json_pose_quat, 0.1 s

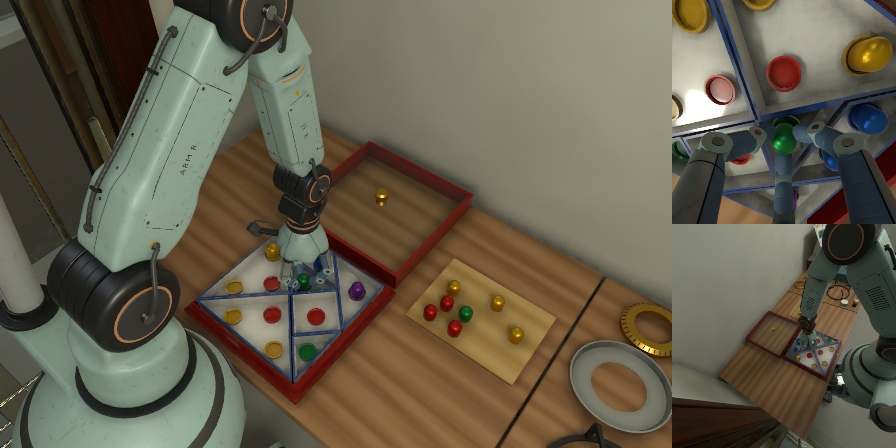R 290 -2 50, -9 0 -100, 100 0 -9, 22, tips 0 -18 147, 15 10 146, -18 10 146. Base. Camera -145 -466 920, 50 43 -75, 64 -77 -1
{"arm": {"position": [0.290, -0.002, 0.050], "rotation": [0.032, -0.705, -0.708, 0.033], "gripper": 0.022, "thumb": [0.000, -0.018, 0.147], "index": [0.015, 0.010, 0.146], "middle": [-0.018, 0.010, 0.146]}, "base": [0.000, 0.000, 0.000]}

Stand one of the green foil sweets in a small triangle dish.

{"arm": {"position": [0.290, -0.002, 0.051], "rotation": [0.032, -0.704, -0.709, 0.032], "gripper": 0.007, "thumb": [0.000, -0.014, 0.146], "index": [0.010, 0.007, 0.144], "middle": [-0.014, 0.009, 0.145]}}
